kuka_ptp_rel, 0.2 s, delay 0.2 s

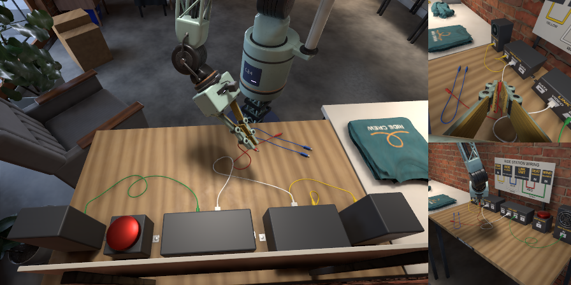R joints -11 39 123 -106 -47 26, 608 359 185, -12 69 -71, 99 16 -1, 10. Torso joints 154. Camera 982 574 770, -40 -42 -82, -71 70 -1

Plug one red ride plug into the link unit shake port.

PTP_REL {A1 1.11, A2 1.81, A3 -2.43, A4 6.03, A5 2.24, A6 1.42}
GRIP(0.0)
